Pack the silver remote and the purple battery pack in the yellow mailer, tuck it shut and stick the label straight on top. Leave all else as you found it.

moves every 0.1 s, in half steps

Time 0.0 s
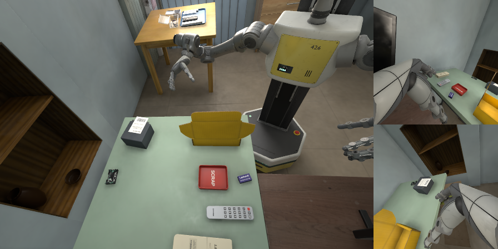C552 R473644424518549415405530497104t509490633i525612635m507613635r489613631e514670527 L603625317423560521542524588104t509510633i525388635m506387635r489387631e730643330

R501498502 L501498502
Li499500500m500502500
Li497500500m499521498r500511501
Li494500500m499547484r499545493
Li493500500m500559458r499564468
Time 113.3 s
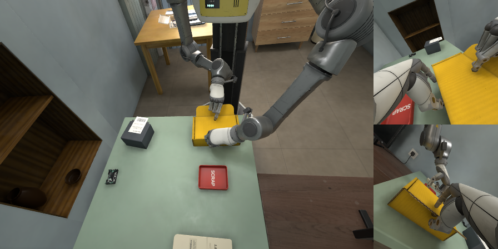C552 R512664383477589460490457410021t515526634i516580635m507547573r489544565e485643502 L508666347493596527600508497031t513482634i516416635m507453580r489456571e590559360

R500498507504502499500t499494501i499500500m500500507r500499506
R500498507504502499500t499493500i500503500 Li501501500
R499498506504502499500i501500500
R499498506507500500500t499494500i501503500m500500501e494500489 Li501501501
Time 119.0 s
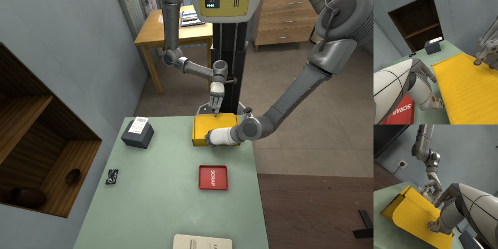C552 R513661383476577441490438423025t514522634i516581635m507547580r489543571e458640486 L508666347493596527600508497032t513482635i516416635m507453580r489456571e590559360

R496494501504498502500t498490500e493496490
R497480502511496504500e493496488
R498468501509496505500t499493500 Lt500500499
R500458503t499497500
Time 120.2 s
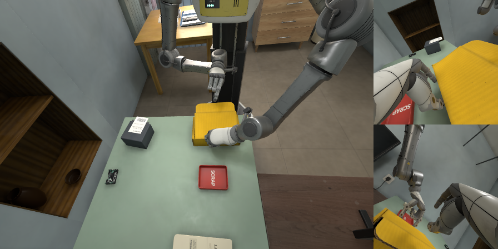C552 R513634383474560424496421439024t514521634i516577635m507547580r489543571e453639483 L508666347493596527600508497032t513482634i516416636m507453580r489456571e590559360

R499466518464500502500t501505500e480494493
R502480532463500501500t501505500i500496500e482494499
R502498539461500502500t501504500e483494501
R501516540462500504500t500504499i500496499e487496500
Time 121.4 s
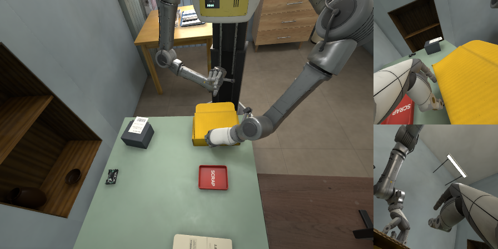C552 R513635394473514405499401486014t515529634i516572636m507547580r489544571e449637482 L508666347493596527600508497032t513482634i516416636m507453580r489456571e590559360

R499546528
R501556534
R500556533500502500500
R500556526
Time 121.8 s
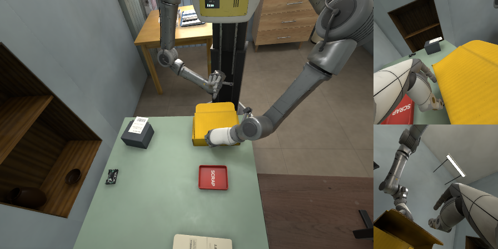C552 R513646401472514405499401486014t515529634i516572636m507547580r489544572e452639487 L508666347493596527600508497032t513482634i516416636m507453580r489456571e590559360

R500550513
R497536490
R497518470
R497510460
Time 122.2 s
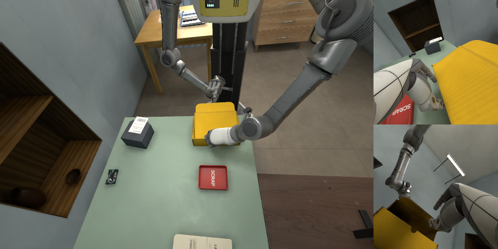C552 R513654399472513405499401486014t515529634i516572636m507547580r489544572e455640485 L508666347493596527600508497032t513482634i516416636m507453580r489456571e590559360

R496506462
R499502478
R499500496500500500500
hold
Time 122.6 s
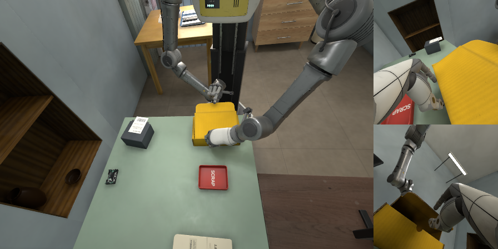C552 R512656393472514405499401486014t515529634i516572636m507547580r489544572e457639482 L508666347493596527600508497032t513482634i516416636m507453580r489456571e590559360

Rt500502500i500497500
Rt501505500i500494500
hold
Rt501504500i501494500
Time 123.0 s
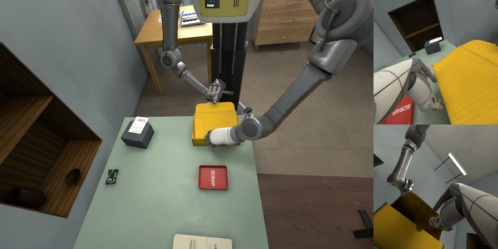C552 R512656393472514405499401486008t516533634i516568636m507547580r489544572e457639482 L508666347493596527600508497032t513482634i516416636m507453580r489456571e590559360

Rt501504500i501494500
Ri501494500
Rt500504500i500494500
Rt501504500i501494500
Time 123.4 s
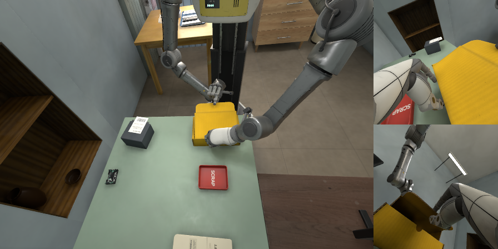C552 R512656393472514405499401486001t516537634i517561636m507547580r489544572e457639482 L508666347493596527600508497032t513482634i516416636m507453580r489456571e590559360

Rt501504500i501494499
Rt500504500i500499499
Rt501504500
R499502498493500500500t501504500
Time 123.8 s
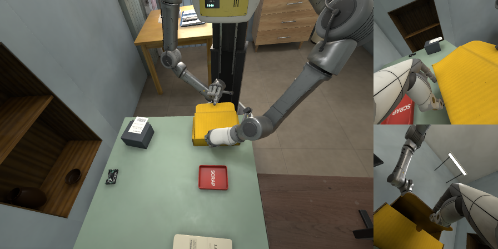C552 R512656393472514405499401486000t517541634i517559636m507547580r489544572e456639482 L508666347493596527600508497032t513482634i516416636m507453580r489456571e590559360

R499504496486500501500t500506498i501491498m500500499r500500499
R500498493488500501500t502519492i505476490m500500497r500500497
R500488490493500500500t503531484i507464480m500500496
R500484487t504535481i508464478r500500497
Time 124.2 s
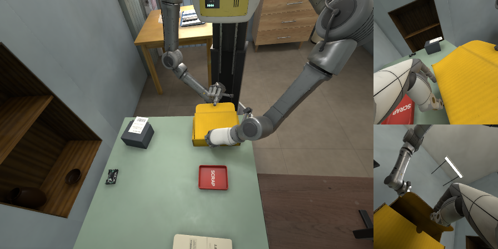C552 R512655392472506404500400494000t517543634i518556635m507547578r489544569e458639479 L508666346493596527600508497032t513483634i516416636m507453580r489456571e590559360

R499484486t505536481m500500497r500500497
R497484482t504535481m500500497r500500497 Lt500499501
R497486480t504535481i508464478m500500497r500500497
R496490475t504534481m500500497r500501497 Li501500500
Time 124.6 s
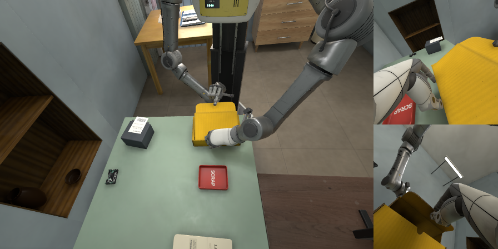C552 R512652389472505404500400494000t518544633i518556635m507547574r489544566e458639477 L508666346493596526600508497032t513483634i515416635m507453580r489456571e590559360

R496492472503500500500t504534482m500500497r500501497
Rt504533482m500500497r500501497 Li502500500
Rt504534482m500500497r500501497
Rt504534481m500500497
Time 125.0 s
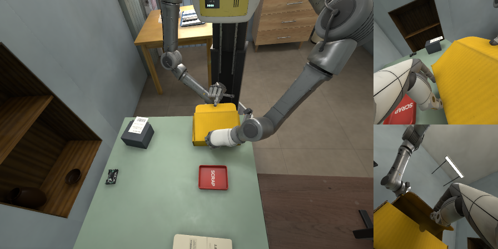C552 R512651387472506404500400494000t518544633i518557635m507547571r489545562e457638476 L508666345493596526600508497032t513483635i515416635m507453580r489456571e590559360

Rt504534482m500501498r500501498 Lt500498499
R497502490t504534482m500501498r500501499 Li503500500
R497504490494502499500t504534482m500501499 L498500517
R497504490487502500500t504534481 L499498518
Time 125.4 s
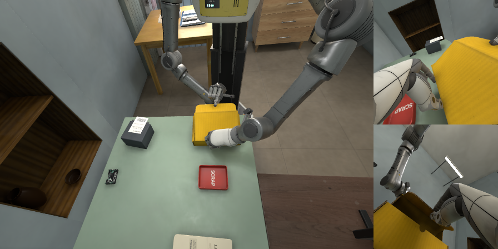C552 R512651387472504404499400496000t518544633i518556635m507548568r489546560e459638475 L508666345493596526600508497032t513483634i516416635m507453580r489456571e590559360

R495506491484500502500t504534481 L499498518
R495506491484500502500t504534482 L497500520i503501500
R495504491484502502500t504534482 L497500520
R497504490483502501500t504534482 L499500521t500498500
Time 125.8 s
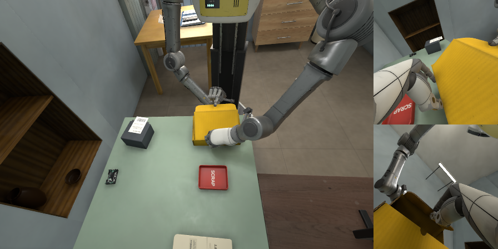C552 R512651386472490405501401510000t517544633i518557635m507548568r489546560e463638471 L509666346493596526600508497032t513483634i516416635m507453580r489456571e591559360

R497504490483500501500t504534482
R497504492486500501500t504534482 L499502518
R497502492493500500500t504535481 Li502501501
Rt504535482
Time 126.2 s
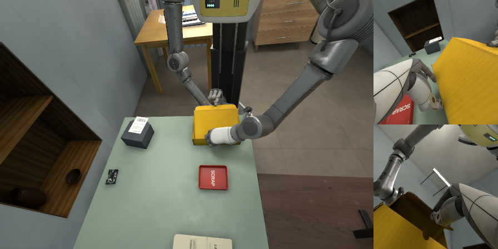C552 R512651386472479406502402522000t517544633i518557635m507548568r489546560e468637467 L509666347493596526600508497032t513482634i517416635m507453580r489456571e591559360

Rt504535482
R496500495t504535482
Rt504535481
R497500492t504535481
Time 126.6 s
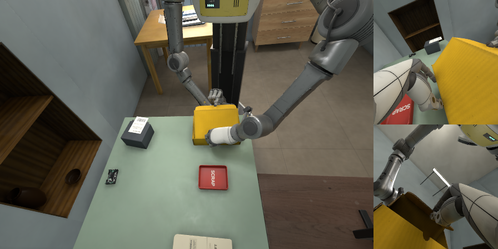C552 R512651386472479406502402522000t517543634i518556635m507548568r489546560e468637467 L509666347493596526600508497032t513482634i517416636m507453580r489456571e591559360

R496498485t504535481
R497496480t503527487i506471485
R497500477504502499500t501510497i502490496 L498502514
R496504478510502500500t500499500i500500499
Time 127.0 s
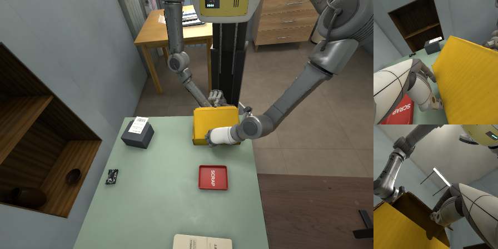C552 R512651383472480406502402521000t517542634i518559636m507548568r489546560e469637466 L509666347493596526600508497032t513482634i517416636m507453580r489456571e591559360

R495506484517500499500i500500499 Li501501499
R495508491524500499500t500501499i500497499
R495510494530500497500i501496499
R495508494535500496500t500501499i500496499
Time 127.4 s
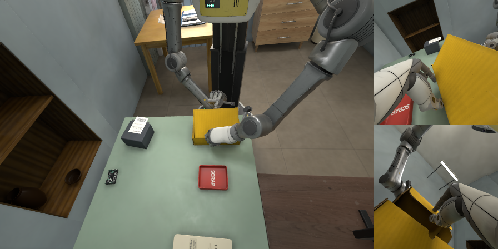C552 R512653381472497404500400503003t516538635i516566637m507548568r489546560e465638469 L509666348493596527600508497031t513482634i517416635m507453580r489456571e591559360

R495506494538500496500t500498499i501498498m500500502r500499502 Lt500498501
R495502491539500498500t500497499i501498497m500500504r500499505 Li501502501
R495500491539500498500m500499504r500499507
R497500492536500498500m500499508r500499506
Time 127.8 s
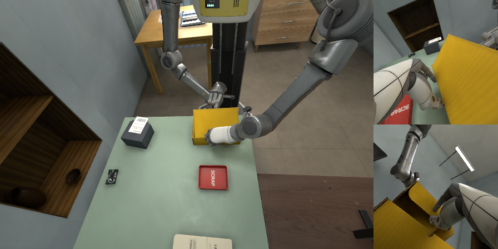C552 R511655379471525407498403475004t516535634i517565634m507548572r489545566e458638476 L508666348493596527600508497031t513482635i517416636m507453580r489456571e591559360

R499500496522500499500t500500501m500500505r500499505
Rm500501504r500499504 Lt500499499
Rm500500502r500499503
Ri499501501m499500502 Li500501500
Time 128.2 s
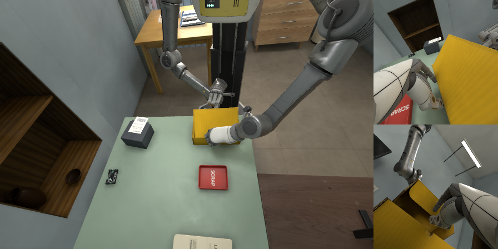C552 R511655379471530409498405469004t516536634i517564634m507548577r489544571e456639478 L508666348493596527600508497031t513482634i517417636m507453580r489456571e591559360

R498498501503498500500t500497500i499504501
R498496504514500499500i499505501m500500502
R500496507526500498500i499505501 L499500506
R500496510533500497500t500496500i499508501e490502523
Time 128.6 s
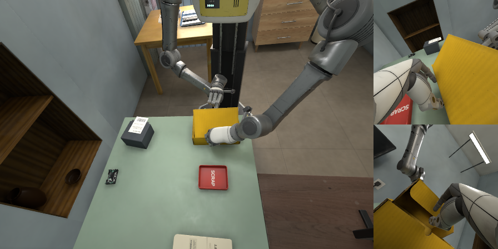C552 R511655380472543414497410457008t516533634i517568635m507548580r489543571e455639481 L508666348493596527600508497031t513482634i516417636m507453580r489456571e591559360

R500494510533500497500t500498500i499506501 L500498503
R500496510533500497500t499496500i499509501
R500498510533500497500t500499500i499506501 Lt500500499
R501502514529500498500t499496500i499508500 Lt500500499
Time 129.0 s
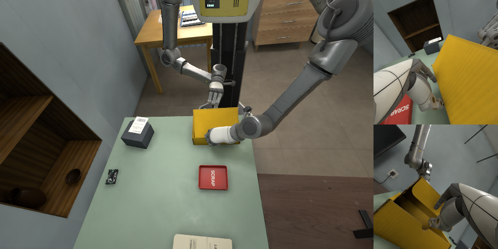C552 R512656383473563427495424435015t515530634i516575636m507548580r489543571e455640487 L508666348493596527600508497031t513482634i516417636m507453580r489456571e591559360

R501508517524500499500t499494500i500510500 L500498503t500501500
R500518520517500499500
R501524517512500499500 Lt500500501
R501526514507500500500 Li500500499
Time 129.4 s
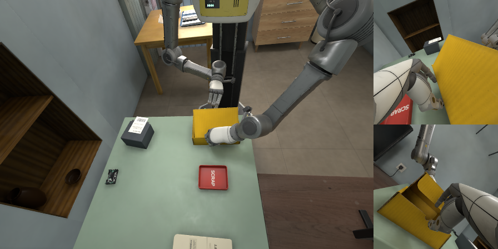C552 R512660387474572436495432427025t514524634i516583636m507548580r489543571e457641492 L508666348493596527600508497031t513482634i516417636m507453580r489456571e591559360

R500526513i501500500
R500526510502500499500i500499500
R500524510i500498500
R500514507i500498500
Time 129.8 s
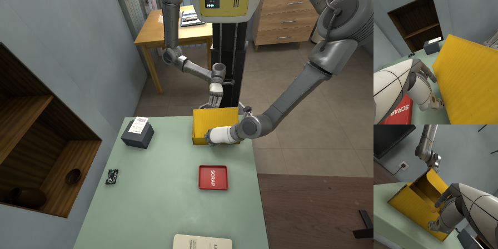C552 R512666389474573436494433426024t514524634i516581636m507547580r489543571e457641493 L508666348493596527600508497031t513482634i516417635m507453580r489456571e591559360

R500504503i500497500
Li501500501
Ri500497500 Li500500501
hold
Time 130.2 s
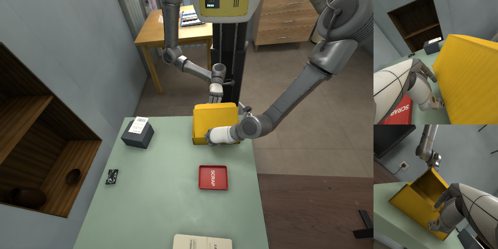C552 R512666389474573437494433426023t514524634i516578636m507547580r489543571e457641493 L508666348493596527600508497031t513482634i516416636m507453580r489456571e591559360

hold
hold
R501472527503500500500e490498513
R502444552504498499500
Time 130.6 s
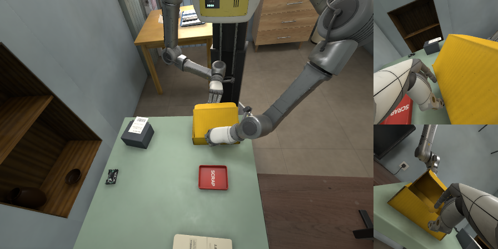C552 R512662392475574438495434425023t514524634i516578636m507547580r489543571e457641495 L508666348493596527600508497031t513482634i516416636m507453580r489456571e591559360

R501430550507498500500 L500498503
R500424533513498500500
R499420506517500499500e521506491
R498420481520502500500e534506459
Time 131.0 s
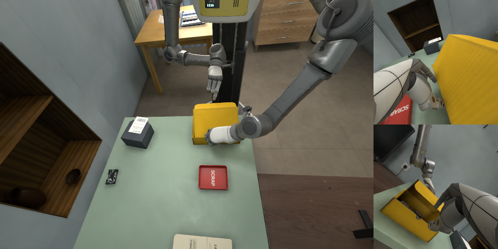C552 R512646397476580445495443418023t514524634i516578636m507547580r489543571e458641499 L508666348493596527600508497031t513482634i516416636m507453580r489456571e591559360

R497432457524502499500e544506436
R499450443524500499500e547502423
R499470440516502498500e538498428
R497490444508506497500e528494441
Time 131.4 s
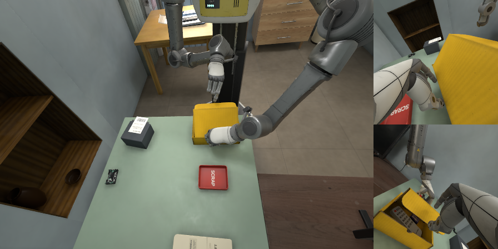C552 R512638385477588459493456410023t514524634i516578636m507547580r489543571e467642485 L508666348493596527600508497031t513482634i516416636m507453580r489456571e591559360

R496506452508506497500
R498514464509504498500
R499520476512504499500
R498522484512502499500t500501500i500499500
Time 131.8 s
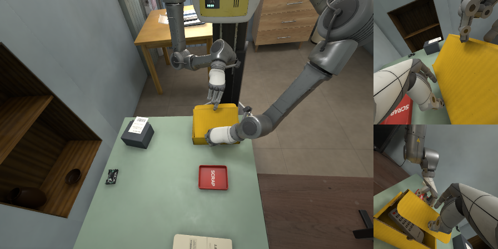C552 R512642378477592467489464407023t514523634i516578636m507547580r489543571e471641477 L508666348493596527600508497031t513482634i516416636m507453580r489456571e591559360

R499522488504500499500t500506499i500495499
R498522491496500501500t501510498i501490498m500500497r500500497
R496522495490500500500t502517496i502485496
R498524497490498500500t501510498i501492499m500500496r500500497
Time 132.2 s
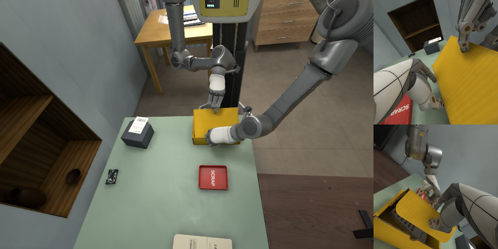C552 R511646376477590464489461408011t515530633i517568633m507547577r489543568e471641477 L508666348493596527600508497031t513482634i516417636m507453580r489456571e591559360

R499528506486498501500t500505499i500499500m500500497r500500497
R499532511480500500500t500503500m500500497
R499534516477500500500t500504499m500500497r500501497e470502530
R499534516476500501500t500504499m500500497
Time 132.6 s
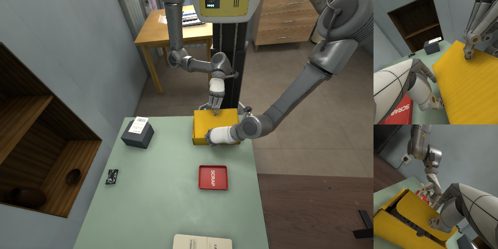C552 R512653377476584452490449415013t515529633i517569634m507547573r489544565e466641483 L509666348493596527600508497031t513482634i516417636m507453580r489456571e591559360

R499532516476500501500t500502500i500502501r500501498
R499530516478500501500t499501500i499503501
R499520508486498501500t499500500m500500502r500500501 Li501499499
Rt500499500i500502500r500500502
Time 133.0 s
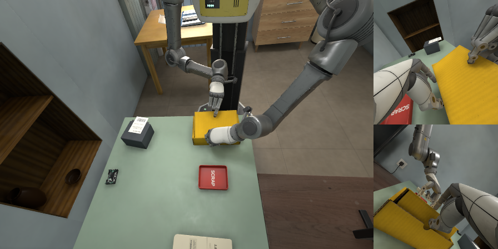C552 R512657379475577442491438422015t515528634i516572635m507547573r489544564e463642488 L508666348493596527600508497031t513482634i516416635m507453580r489456571e591559360

Rm500500503r500500503 Lt500500499
Rt500499501i500502501m499500503r500499506
R500498503503500500500t499497501i499504501
R498498504516498501500t499495501i499504501m500500502r500499504 Li500500501
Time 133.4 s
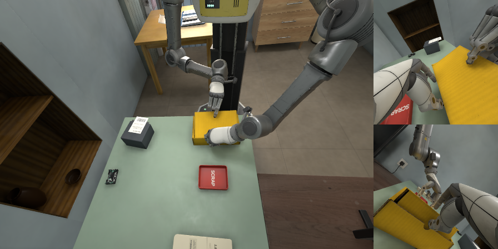C552 R512658379475579444491440420020t514525634i516576636m507547576r489543570e463642488 L508666348493596527600508497031t513482633i516416635m507453580r489456571e591559360

R498500507526496500500t500498500i500501500m500500502
R499506511528494501500t499496500i500503500m500500502 Lt500500501
R500512513527496502500t500498500m500500502
R500518513520498500500t500499500m500500502
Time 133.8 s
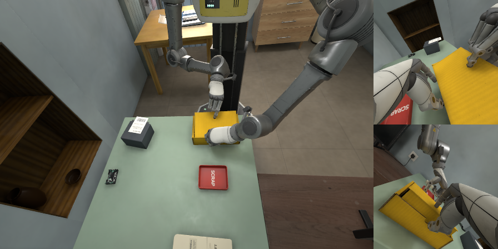C552 R512660382476588460494457410026t514522635i516581636m507547578r489543571e465642488 L508666348493596527600508497031t513482634i516416636m507453580r489456571e591559360

R500522510512500499500i500499499m500500502
R499524508m500500502e496498498
R499522506i500496499
R498514504
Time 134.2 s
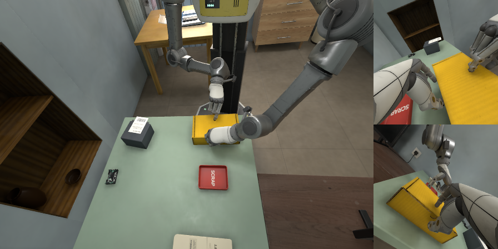C552 R512665383477590463494460408026t514522634i516583635m507547580r489543571e465642488 L508666348493596527600508497031t513482634i516416636m507453580r489456571e591559360

Ri501494500
hold
Ri501493500
R500496503i501492499 L500496500
R500474503 L499482488
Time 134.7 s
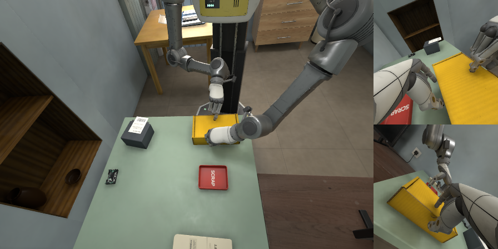C552 R512664383477590463494461408024t514522634i516578635m507547580r489543571e465642488 L509666348493596527600508497031t513482634i516416636m507453580r489456571e591559360

R492452503t501502500i501495500 L499470478t500499500i500502500
R460452511496500498500t501505500i500498501 L501472482497500500500t501496500i500505500
R423464521492502496500t501505500i500497501e436492532 L507480492496498501500t501494500i500507500
R396476529488504494500t501505500i500495500e415486550 L509484495494498502500t502491500i500509500
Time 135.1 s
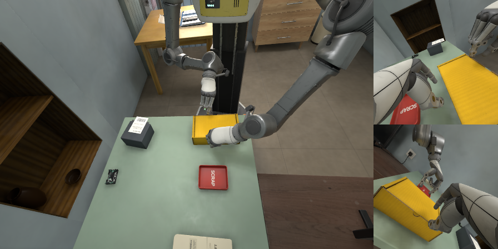C552 R501655386479589460492457410018t515527634i517574636m507547580r489543571e459641492 L509661344492597525600509498024t514478634i517421636m507453580r489456571e592555359

R388486531487504493500t500501499i499498499e410478564 L508486497493498500500t502490500i500506500
R379496533484506492500t501508498i501492498m500500499r500500499e407470576 L509486495493498500500t502490500i500507500
R373506535482506493500t500501500i499499500m499500500r500501500e409460582 L508484497494498502500t501496500i500506500
R370512532482506493500t500502500i500498500m499500500e417454582 L511486494494496502500t501497500i500506500
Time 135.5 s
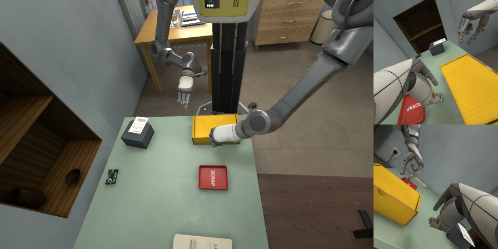C552 R474655392482585450486448416011t515531634i517569635m506547580r489544571e439634508 L511658342491598520600510499011t515468634i517430636m507453580r489456571e596553359

R368514526482506493500t500509498i501490497m500500498r500500498e429452575 L510486497496498501500t500497500i500506500
R369514520482506496500t500499500i500501500m500500501r500500501e443452564 L509486495494500499500i500506500
R370512514483506498500t500499501m500500501e455456553 L506486495493502498500t501496500i501506500
R375510508486504498500e464462538 L505488496495504496500t501496500i501506500
